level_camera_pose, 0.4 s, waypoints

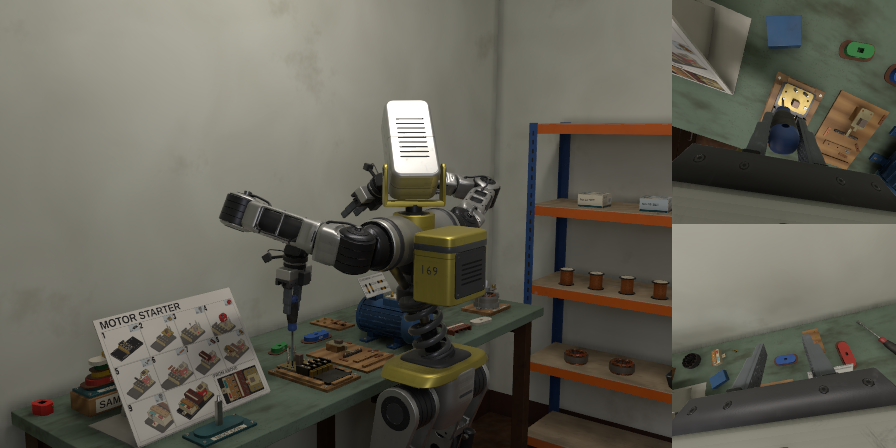R 47 293 2268, -59 62 52, 66 0 75, 50. L -127 521 1960, -9 99 4, 52 1 86, 32. Base. Camera 717, 0 14 99, 100 0 0
R512573817441562552566500575050 L468630740491599504552501586032 B500500500

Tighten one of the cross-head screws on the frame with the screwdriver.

L468631740490599497481501598023
